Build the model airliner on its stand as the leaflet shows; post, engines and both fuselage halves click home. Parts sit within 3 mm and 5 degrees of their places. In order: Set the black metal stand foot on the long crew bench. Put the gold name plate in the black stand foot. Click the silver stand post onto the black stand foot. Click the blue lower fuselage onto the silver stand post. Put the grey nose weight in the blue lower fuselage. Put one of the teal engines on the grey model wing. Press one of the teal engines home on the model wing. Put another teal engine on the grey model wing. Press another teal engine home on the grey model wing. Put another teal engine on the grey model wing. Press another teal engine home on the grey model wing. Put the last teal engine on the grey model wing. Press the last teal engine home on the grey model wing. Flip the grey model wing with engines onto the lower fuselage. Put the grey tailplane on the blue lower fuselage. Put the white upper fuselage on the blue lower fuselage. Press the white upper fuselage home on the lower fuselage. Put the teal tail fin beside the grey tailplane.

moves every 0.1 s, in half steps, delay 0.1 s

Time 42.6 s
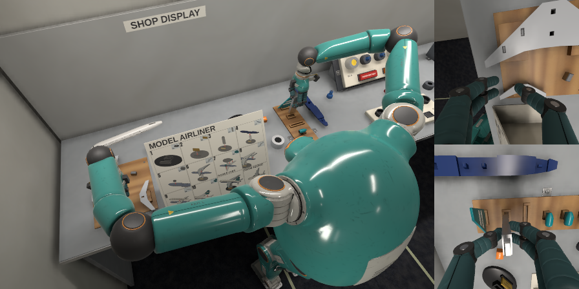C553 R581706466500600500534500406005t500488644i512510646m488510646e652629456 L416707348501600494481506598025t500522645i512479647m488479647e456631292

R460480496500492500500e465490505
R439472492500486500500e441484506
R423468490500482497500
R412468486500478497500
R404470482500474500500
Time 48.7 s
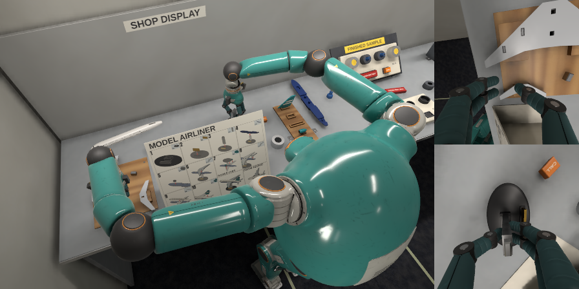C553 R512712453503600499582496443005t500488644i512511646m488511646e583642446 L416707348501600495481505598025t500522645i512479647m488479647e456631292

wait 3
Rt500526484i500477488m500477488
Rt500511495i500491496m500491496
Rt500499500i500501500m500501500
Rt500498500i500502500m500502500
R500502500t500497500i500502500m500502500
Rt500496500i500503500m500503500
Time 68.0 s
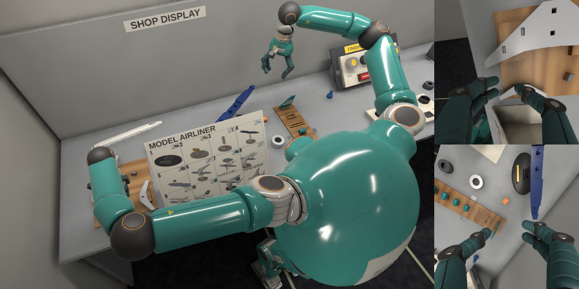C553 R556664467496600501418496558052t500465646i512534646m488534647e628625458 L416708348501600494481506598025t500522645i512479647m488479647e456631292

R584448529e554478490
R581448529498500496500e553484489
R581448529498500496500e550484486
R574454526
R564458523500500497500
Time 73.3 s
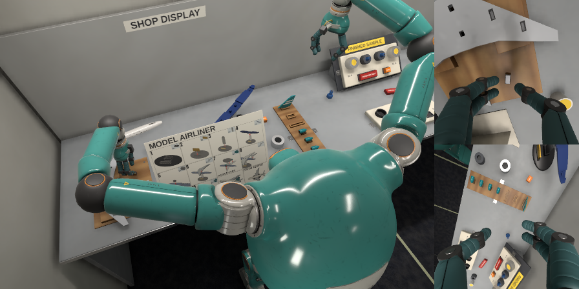C553 R595642461500600499430501571052t500465646i512534646m488534646e650615422 L408718387500600494500506600025t500522645i512479647m488479647e425639321

L499534502
L500526500
L500518500
L500508500
L500504500
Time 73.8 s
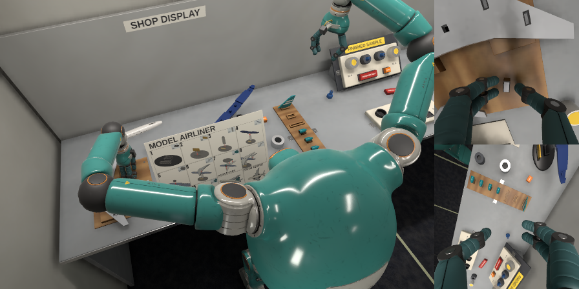C553 R595642461500600499429501571052t500465646i512534646m488534646e650615422 L408725387500600495500505600025t500522645i512479647m488479647e425643322

hold
Lt500495500i500505500m500505500
hold
Lt500495500i500505500m500505500
Lt500495500i500505500m500505500
Lt500495500i500505500m500505500
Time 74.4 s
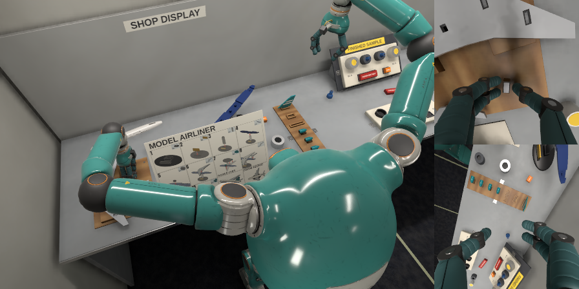C553 R595642461500600499430501571052t500465646i512534646m488534646e650615422 L408725387500600495500505600017t500517645i512484647m488484647e425643322

Lt500495500i500505500m500505500
Lt500495500i500506500m500506500
Lt500498499i500502499m500502499
Lt500493496i500505497m500505497
Lt500488494i500509495m500509495
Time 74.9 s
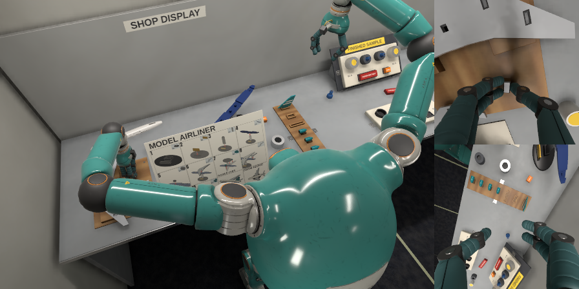C553 R595642461500600499429501571052t500465646i512534646m488534646e650615422 L408725387500600495500505600009t500514646i512488647m488488647e425643322

L500492500t500487494i500510496m500510496
L500474500
L500466500m500509497
L500474500
L500484500
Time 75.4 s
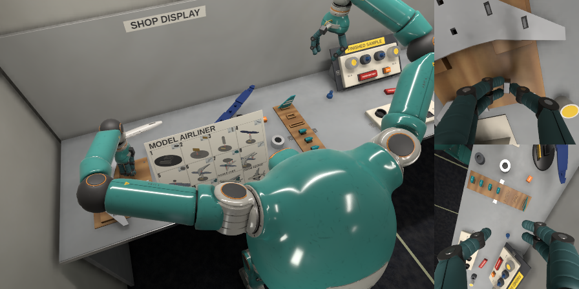C553 R595642461500600499429501571052t500465646i512534646m488534646e650615422 L408720387500600495500505600007t500513645i512488646m488488646e425641321

hold
hold
hold
L515490510500494500500
L530480523502488501500
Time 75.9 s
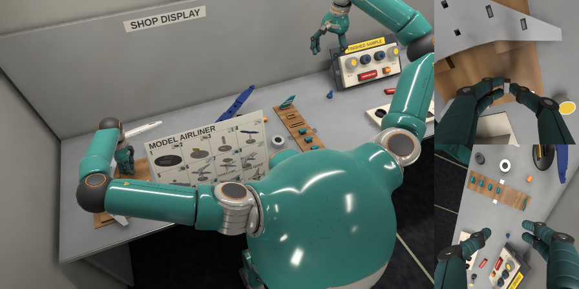C553 R595642461500600499429501571052t500465646i512534646m488534646e650615422 L408719387500600495499505600007t500513645i512488646m488488646e425641321

L549470540502482501500
L560462549500480500500e505488532
L568458555500478500500e507486542
L573454558500476500500
L578458554500476500500
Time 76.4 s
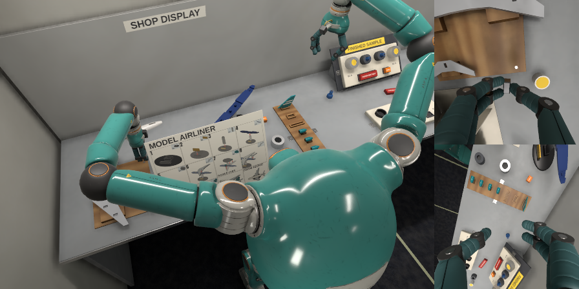C553 R595642461500600499429501571052t500465646i512534646m488534646e650615422 L423710399501600496481504598007t500513645i512488646m488488646e426638328

L581454551501474498500
L586458542501472498500
L589460537500470500500
L590462535500468500500
L590464535501464498500
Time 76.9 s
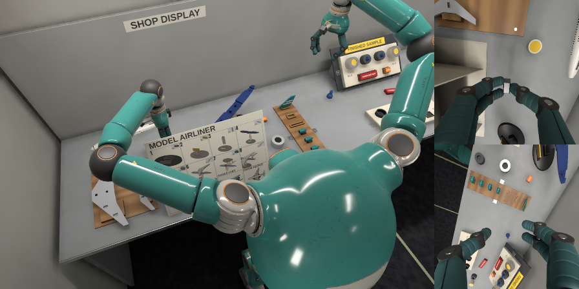C553 R595642461500600499429501571052t500465646i512534646m488534647e650615422 L446698411502600496457504590007t500513645i512488646m488488646e429636340

L591466538501464498500e524482552
L592470541500466500500
L594474540500470500500
L595480538501474498500
L595482536501476498500
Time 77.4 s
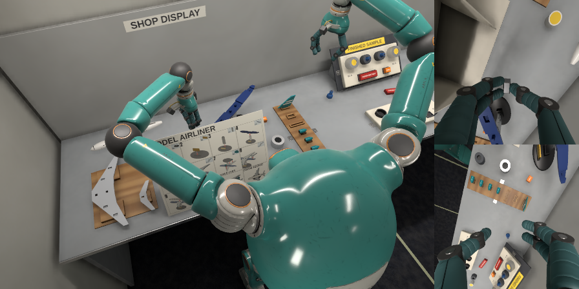C553 R595642461500600499430501571052t500465646i512534646m488534646e650615422 L471690422503600498432504573007t500513645i512488646m488488646e436632355

L594486533501478498500
L587492529501480498500
L575496525500482500500
L559502521500486500500
L544510515501492498500
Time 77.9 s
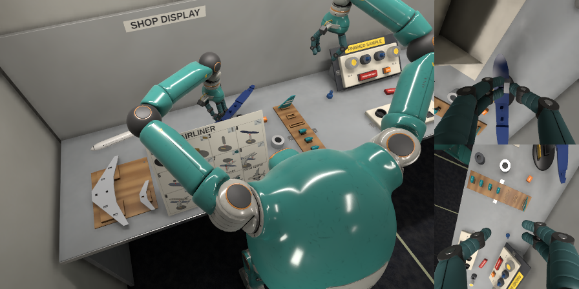C553 R595642461500600499430501571052t500465646i512534646m488534646e650615422 L494688430503600498419504559007t500513645i512488646m488488646e447631370

L523516508
L506516501
L500510500
L500504500500500500500
L500502500
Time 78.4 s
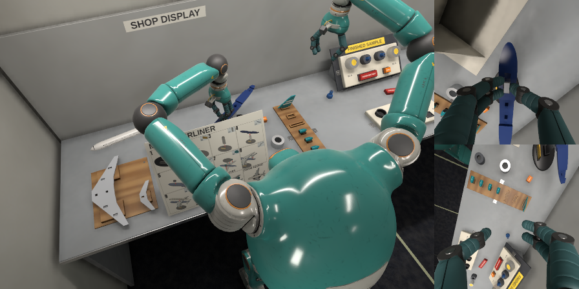C553 R595642461500600499429501571052t500465646i512534646m488534646e650615422 L498691432504600499418504557007t500513645i512488646m488488646e450632373

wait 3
L500502500
L498506499498498499500
L496510498
L497512496e501498498
L499512497497498501500
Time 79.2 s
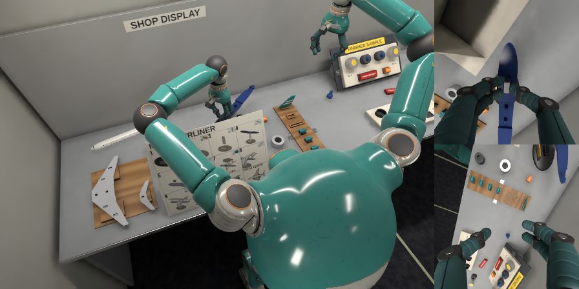C553 R595642461500600499430501571052t500465646i512534646m488534646e650615422 L498692431505600498418505557007t500513645i512488646m488488646e450633373

L499508497
L498514499
L497510501
L500510500
L501510498
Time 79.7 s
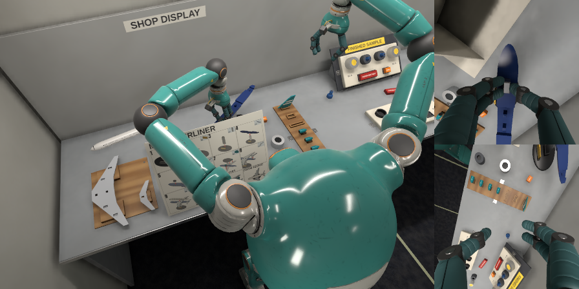C553 R595642461500600499430501571052t500465646i512534646m488534646e650615422 L497695431504600497417505556007t500512645i512488646m488488646e450634373

L500510500
L500512500
L500500500
hold
hold
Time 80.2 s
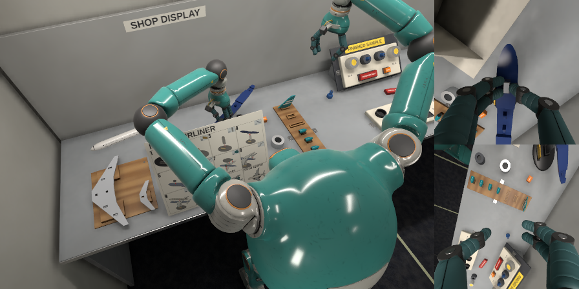C553 R595642461500600499430501571052t500465646i512534646m488534647e650615422 L497696431504600497417505556007t500512645i512488646m488488647e450634373

hold
hold
hold
Lt500492497i500507497m500507497
Lt500498499i500502499m500502499
Lt500501500i500499500m500499500
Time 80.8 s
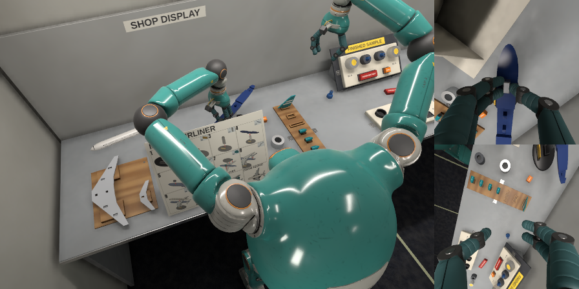C553 R595642461500600499429501571052t500465646i512534646m488534647e650615422 L497696431504600497417505556007t500512645i512488646m488488647e450634373

Lt500502500i500498500m500498500
Lt500504500i500497500m500497500
Lt500505500i500495500m500495500
Lt500509501i500493500m500493500
Lt500510501i500495500
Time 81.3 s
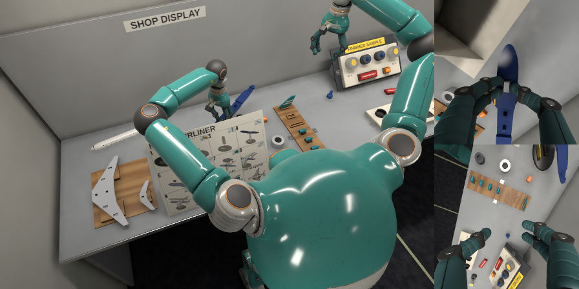C553 R595642461500600499430501571052t500465646i512534646m488534647e650615422 L497696431504600497417505556013t500515644i512484647m488484647e450634373

Lt500510501
Lt500503501m500499500
L500496500i500498500m500499500
L504478500t500498500
L514462503500502500500i500499500
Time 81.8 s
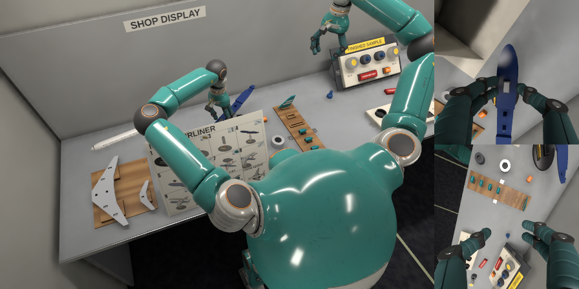C553 R595642461500600499430501571052t500465646i512534646m488534646e650615422 L497696431504600497417505556028t500524646i512479647m488479647e450634373

L544462508500510500500
L573472512500520500500
L594480515500524500500
L603486515500524500500
L607488513500524500500
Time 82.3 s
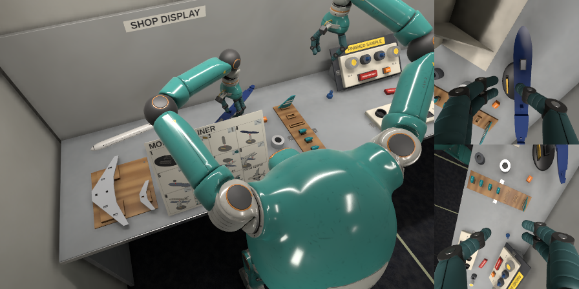C553 R595642461500600499430501571052t500465646i512534646m488534647e650615422 L511688433504600496424505565028t500523646i512478647m488478647e459630380

L606492506501526498500
L607500497501530498500
L606506489501532498500
L603514483500532500500
L601520478500532500500
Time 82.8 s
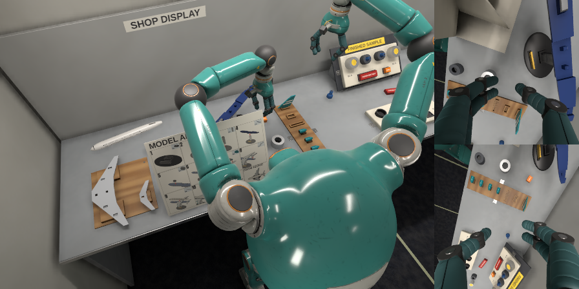C553 R595642461500600499429501571052t500465646i512534646m488534647e650615422 L540687434503600496444505583028t500523646i512478647m488478647e479630391

L598528474501530498500
L594532469501526498500
L591536463501516498500
L587540457
L584542450
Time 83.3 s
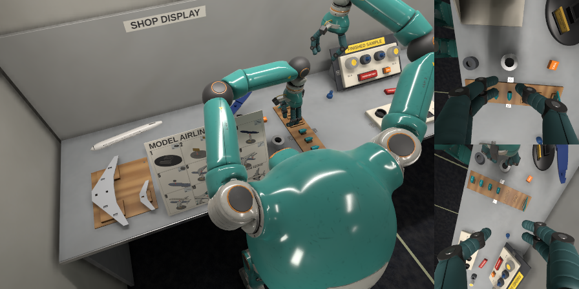C553 R595642461500600499430501571052t500465646i512534646m488534647e650615422 L566694426502600495466505594028t500523646i512478647m488478647e499634396

L580544446
L575544445
L575542445498500499500
L568538450
L557534458
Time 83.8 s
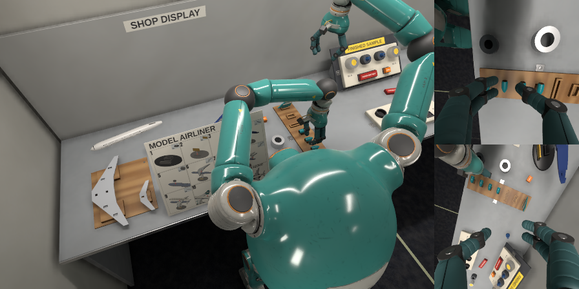C553 R595642461500600499430501571052t500465646i512534646m488534646e650615422 L588706412502600495466506594028t500523646i512478647m488478647e515639397

L543526467
L535520473
L523514483
L515508490
L507504495
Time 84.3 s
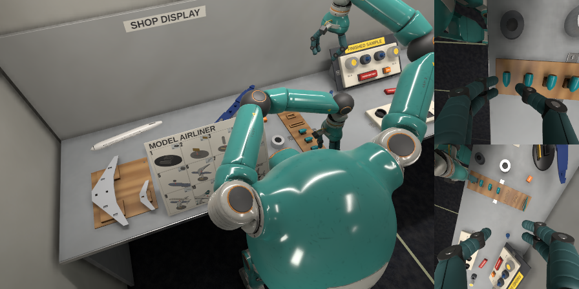C553 R595642461500600499429501571052t500465646i512534646m488534646e650615422 L599713404502600495466506594028t500523646i512478647m488478647e526642395

hold
L500500500
hold
hold
L497516501501500503500
L496534503
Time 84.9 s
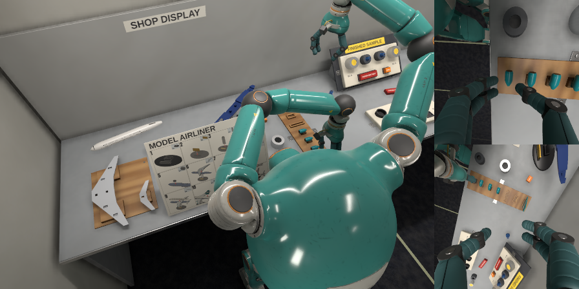C553 R595642461500600499429501571052t500465646i512534646m488534646e650615422 L600713403503600495466506594028t500523646i512478647m488478647e526643395

L496540503
L499536502
L500526500
L500518500
hold
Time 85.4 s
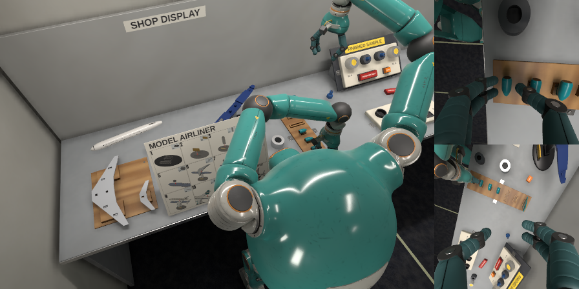C553 R595642461500600499430501571052t500465646i512534646m488534646e650615422 L600722404501600495466505594028t500523646i512478647m488478647e527647395

L500504500
Lt500496500i500505500m500505500
Lt500495500m500506500
Lt500495500i500506500
Lt500495500i500506500m500506500
